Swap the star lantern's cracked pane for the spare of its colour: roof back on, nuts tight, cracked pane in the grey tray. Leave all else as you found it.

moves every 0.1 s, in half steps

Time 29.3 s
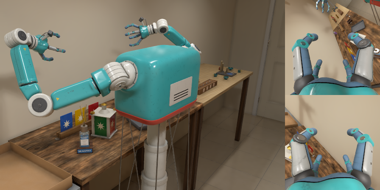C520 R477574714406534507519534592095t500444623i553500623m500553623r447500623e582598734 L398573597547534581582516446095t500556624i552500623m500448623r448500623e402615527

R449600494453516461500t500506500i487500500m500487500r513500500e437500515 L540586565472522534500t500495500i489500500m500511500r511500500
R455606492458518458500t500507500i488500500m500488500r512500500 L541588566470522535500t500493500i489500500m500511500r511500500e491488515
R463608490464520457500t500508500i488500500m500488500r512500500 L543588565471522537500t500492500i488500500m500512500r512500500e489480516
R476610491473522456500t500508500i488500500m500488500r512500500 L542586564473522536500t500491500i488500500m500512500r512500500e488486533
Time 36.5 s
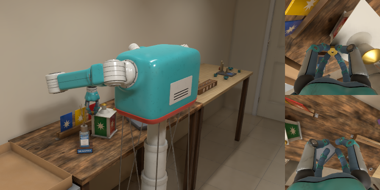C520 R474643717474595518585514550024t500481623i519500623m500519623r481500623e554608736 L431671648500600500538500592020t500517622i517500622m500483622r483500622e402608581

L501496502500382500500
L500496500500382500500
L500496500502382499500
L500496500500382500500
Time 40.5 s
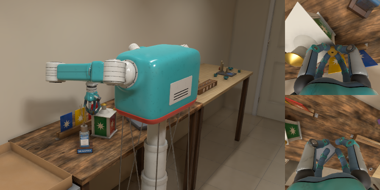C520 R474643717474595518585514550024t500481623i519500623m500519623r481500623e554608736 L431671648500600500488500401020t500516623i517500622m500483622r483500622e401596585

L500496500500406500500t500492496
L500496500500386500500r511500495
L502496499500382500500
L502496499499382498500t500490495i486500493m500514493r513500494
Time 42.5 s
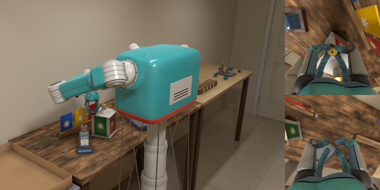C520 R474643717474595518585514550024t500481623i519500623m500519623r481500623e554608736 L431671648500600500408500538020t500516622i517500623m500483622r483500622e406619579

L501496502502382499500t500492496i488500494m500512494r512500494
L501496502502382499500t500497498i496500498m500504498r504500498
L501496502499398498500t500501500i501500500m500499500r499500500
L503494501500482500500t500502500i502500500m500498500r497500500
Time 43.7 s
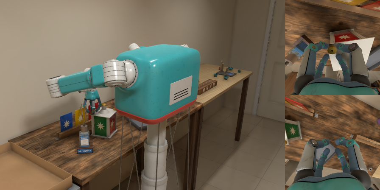C520 R474643717474595518585514550024t500481623i519500623m500519623r481500623e554608736 L431669648500600500478500598031t500522623i522500623m500478623r478500622e404612581

L501496497501618502500r499500500
L502496499500618500500
L502498499500618500500
L502498499501618502500
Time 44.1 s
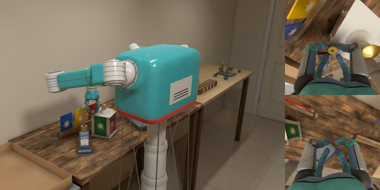C520 R474643717474595518585514550024t500481623i519500623m500519623r481500623e554608736 L431670648500600500563500578032t500523623i523500623m500478623r477500623e402607581

L501496497501618502500
L502496499501618502500
L502498499501618502500
L502498499498618501500
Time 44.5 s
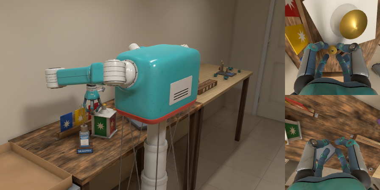C520 R474643717474595518585514550024t500481623i519500623m500519623r481500623e554608736 L431669648500600500600500500032t500523623i523500623m500478623r477500623e401603582

L501498497498618501500
L502496499501618502500
L502498499501618502500
L502500499500618500500
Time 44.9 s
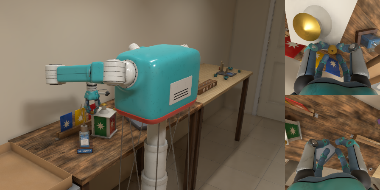C520 R474643717474595518585514550024t500481623i519500623m500519623r481500623e554608736 L431670648499600500562500422032t500523623i523500623m500478623r477500623e401599584

L500504500500618500500t500497500i496500500m500503500r503500500
L500506500500618500500t500496500i495500500m500504500
L502504499501610502500i495500500r504500500
L502500499501568502500t500496501i495500500m500504501r504500501
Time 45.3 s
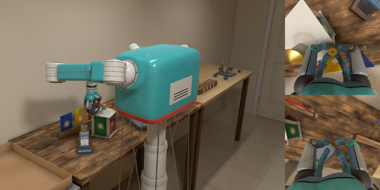C520 R474643717474595518585514550024t500481623i519500623m500519623r481500623e554608736 L431671648500600500485500401025t500519623i519500623m500481623r480500623e401597585

L501498497t500496501m500504501
L501498497500504500500i499500500m500504500r504500500
Lt500497498i493500497m500506497r505500497
Lt500494496i488500494m500511494r510500495
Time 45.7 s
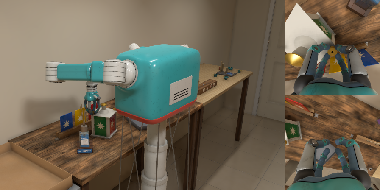C520 R474643717474595518585514550024t500481623i519500623m500519623r481500623e554608736 L431671648500600500480500402022t500517624i517500624m500482624r482500623e401596585

L502498499500490500500t500495496i490500495m500509495r507500496
L502498499500450500500t500494497i489500495m500510495r508500496
L502496499500406500500t500492496i487500494m500512494r511500495
L502496499499386498500
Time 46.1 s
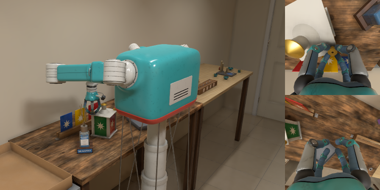C520 R474643717474595518585514550024t500481623i519500623m500519623r481500623e554608736 L431671648500600500528500404020t500517623i516500623m500483623r483500622e401598584

L502496499499382498500e501520494
L501496497500382500500r512500495
L501498497500382500500m500512494
L502496499500382500500i486500493r511500495
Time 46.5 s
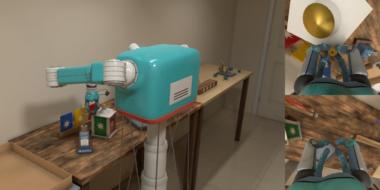C520 R474643717474595518585514550024t500481623i519500623m500519623r481500623e554608736 L431671648500600500587500451020t500517623i517500623m500483623r483500622e401602583

L502496499500380500500
L502496499502382499500
L502498499501382497500
L502496499499382498500
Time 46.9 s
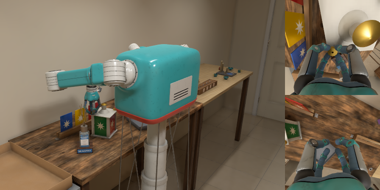C520 R474643717474595518585514550024t500481623i519500623m500519623r481500623e554608736 L431671648500600500588500548020t500517623i516500623m500483623r483500622e402606582

L502496499500382500500
L502498499500382500500e506530491
L502496499500382500500
L502496499500382500500
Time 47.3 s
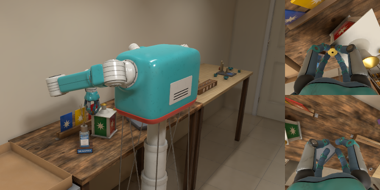C520 R474643717474595518585514550024t500481623i519500623m500519623r481500623e554608736 L431671648500600500517500599020t500517623i516500623m500483623r483500623e403611581

L502498499500382500500
L502498499502382499500
L503496501502382499500
L503496501499382498500
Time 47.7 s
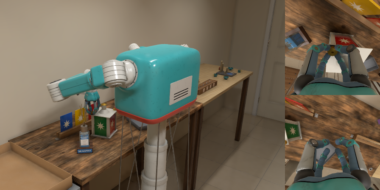C520 R474643717474595518585514550024t500481623i519500623m500519623r481500623e554608736 L431671648500600500442500581020t500517623i516500623m500483623r483500623e405617580

L503498501499382498500
L501496502502382499500t500490495i485500492m500514493r513500493
L501496502502382499500t500492496i487500494m500511494r511500495
L501496502500382500500t500497499i496500499m500504499r504500499
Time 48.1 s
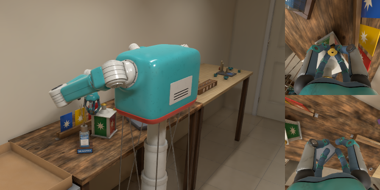C520 R474643717474595518585514550024t500481623i519500623m500519623r481500623e554608736 L431671648500600500400500494020t500517622i516500623m500483622r483500622e408623579

L501496502500398500500t500501500i501500500m500499500r499500500
L501494502500482500500t500503500i502500500m500498500r498500500
L503492501500570500500t500503500i503500500m500497500r496500500e490484504
L502490499501610502500t500503500m500497500r496500500e485472502
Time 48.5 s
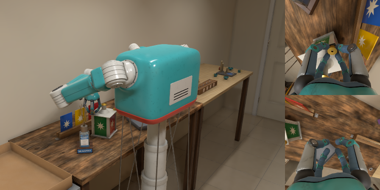C520 R474643717474595518585514550024t500481623i519500623m500519623r481500623e554608736 L431670648500600500400500500026t500520623i520500624m500481623r481500623e409624579

L502490499501618502500t500502500i502500499r497500500e483466503
L501492497499618503500i501500499m500498500e483466503
L501496497498618501500t500501500i502500500m500498500r499500500
L502496499500618500500t500501500
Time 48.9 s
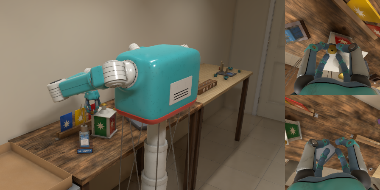C520 R474643717474595518585514550024t500481623i519500623m500519623r481500623e554608736 L431669648500600500438500578030t500522623i522500623m500478623r478500623e405617580

L502496499500618500500r499500500
L501498497501618502500t500501500i501500500m500499500
L501498497501618502500
L502498499500618500500
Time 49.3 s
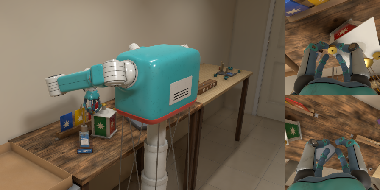C520 R474643717474595518585514550024t500481623i519500623m500519623r481500623e554608736 L431669648500600500523500597032t500523623i523500623m500477623r478500623e403611581

L500496500500618500500
L502496499501618502500
L502498499501618502500
L501498497500618500500
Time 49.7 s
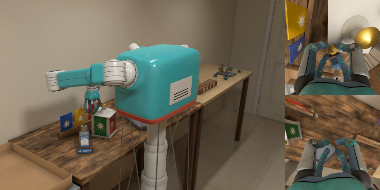C520 R474643717474595518585514550024t500481623i519500623m500519623r481500623e554608736 L431669648500600500590500543032t500523623i523500623m500477623r478500623e402606582

L501496497500616500500
L502498499501616502500
L502498499501618502500
L502496499501620502500
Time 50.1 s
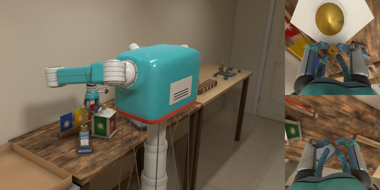C520 R474643717474595518585514550024t500481623i519500623m500519623r481500623e554608736 L431669648500600500590500457032t500523623i523500623m500477623r478500623e401601583

L502496499501618502500
L502500499500618500500
L502504499498618501500t500496500i496500500m500504500r503500500
L502506499501618502500i495500500r504500500
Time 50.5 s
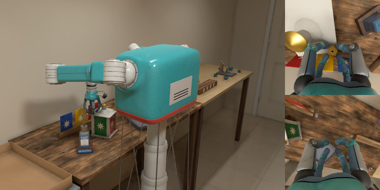C520 R474643717474595518585514550024t500481623i519500623m500519623r481500623e554608736 L431670648500600500522500402029t500521623i521500623m500478623r478500623e401598584

L502506499501610502500t500496500i495500500m500505500
L499502498500568500500t500496500i495500500m500505500r504500500
L502498499500524500500t500496500m500504500r504500500
Lt500498499i495500498m500504498r504500499
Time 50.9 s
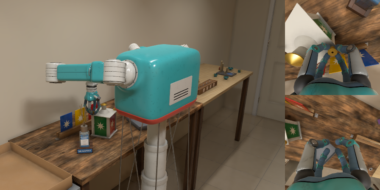C520 R474643717474595518585514550024t500481623i519500623m500519623r481500623e554608736 L431671648500600500481500402022t500518623i518500624m500482624r482500623e401597584

Lt500494497i489500495m500510495r509500496
L502498499500492500500t500492495i486500492m500513493r513500493
L502498499500450500500i487500493
L502496499500406500500r511500494
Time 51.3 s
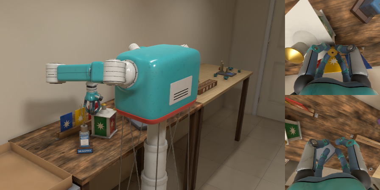C520 R474643717474595518585514550024t500481623i519500623m500519623r481500623e554608736 L431671648500600500507500400020t500517622i516500623m500483622r483500622e401598584

L502496499499386498500
L502496499499382498500
L501496497500382500500
L501496497500382500500e502522492
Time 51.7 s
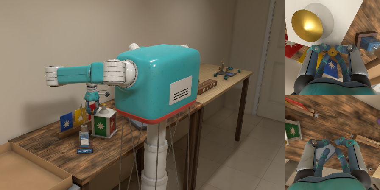C520 R474643717474595518585514550024t500481623i519500623m500519623r481500623e554608736 L431671648500600500582500442020t500517622i516500623m500483622r483500622e401601583

L502496499500382500500
L502496499500380500500t500492496i487500493r512500494
L502496499500382500500t500493497i488500494r511500495
L502496499502382499500
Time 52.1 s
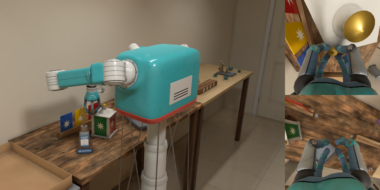C520 R474643717474595518585514550024t500481623i519500623m500519623r481500623e554608736 L431671648499600500596501528020t500517622i516500622m500483622r483500622e402605582

L502496499502382499500
L502496499499382498500
L502496499499382498500
L502496499500382500500
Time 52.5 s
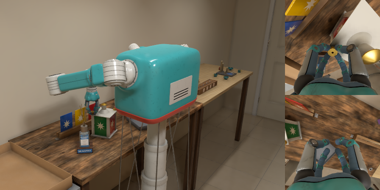C520 R474643717474595518585514550024t500481623i519500623m500519623r481500623e554608736 L431671648500600500538500592020t500517622i516500622m500483622r483500622e403610581

L502496499500382500500
L502496499500382500500
L503496501502382499500e510534494
L503498501502382499500t500492496i487500494r512500494
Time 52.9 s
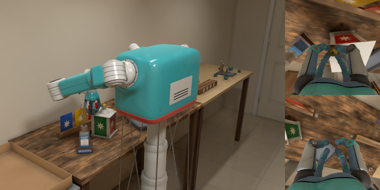C520 R474643717474595518585514550024t500481623i519500623m500519623r481500623e554608736 L431671648500600500452500588020t500517622i516500622m500483622r483500622e405616580

L502498499500382500500t500491495i485500492m500514493r514500493
R502496499 L502496499499382498500t500489495i483500491m500516492r516500492
L501496502499382498500t500489494m500517491r517500491
L501498502500382500500
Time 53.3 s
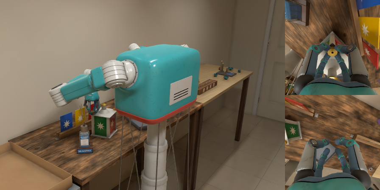C520 R474643717474595518585514550024t500481623i519500623m500519623r481500623e554608736 L431671648500600500401500517020t500516622i516500622m500483622r484500622e407622579

L503498501502382499500i482500490
L503496501502390499500
L501492502500432500500
L501488502500478500500
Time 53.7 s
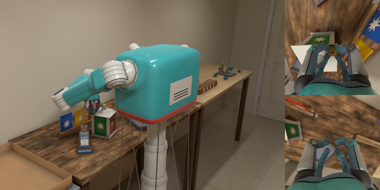C520 R474643717474595518585514550024t500481623i519500623m500519623r481500623e554608736 L431671648500600500411500455020t500516622i516500622m500484622r484500622e411628579

L500484500
L502484499
L502486499500500500500e492484502
L502490499t500493497i488500494m500511495r511500495e489480502
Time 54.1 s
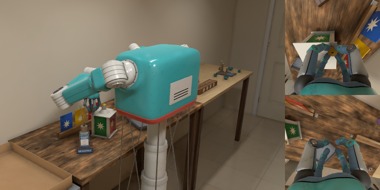C520 R474643717474595518585514550024t500481623i519500623m500519623r481500623e554608736 L431668648500600500411500454020t500516622i516500622m500484622r483500622e410626579

Le494488501
L502496499
hold
hold
L501488497
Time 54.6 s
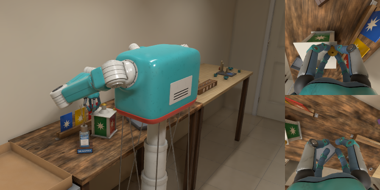C520 R474643717474595518585514550024t500481623i519500623m500519623r481500623e554608736 L431668648500600500411500454020t500517622i516500622m500483622r483500622e409624579

L501476497501504502500
L495458491505514504500e480474491
L484446482511524507500e464450475
L464446461519536516500e455450438
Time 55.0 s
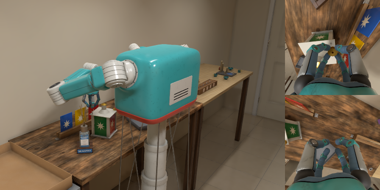C520 R474643717474595517585514550024t500481623i519500623m500519623r481500623e554608736 L429660646497600505407499464020t500517622i516500622m500483622r483500622e404618577

L444456443525548525500
L428474429520554528500
L418488421511556529500
L413494420498556527500e487468384
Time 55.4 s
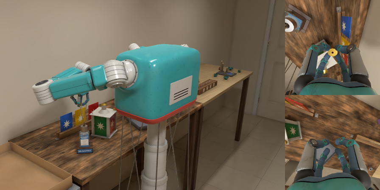C520 R474643717474595518585514550024t500481623i519500623m500519623r481500623e554608736 L413654632483596523402483501020t500517622i516500622m500483622r483500622e397610553

L411496421490554525500
L411498421483554522500
L411502421480554521500
L418518428479554520500
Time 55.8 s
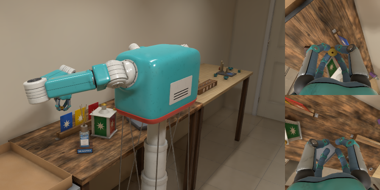C520 R474643717474595518585514550024t500481623i519500623m500519623r481500623e554608736 L393654615476595521415469542020t500517622i516500622m500483622r483500622e397601532

L430538440478554518500t500491496i486501494m500513494r513501494
L450568458479554515500t500490495i484501492m500515492r515501492
L470592474479556508500t500491495i486501493m500513493r513501493
L487608490479558496500t500493497i488501495m500511495r511501495
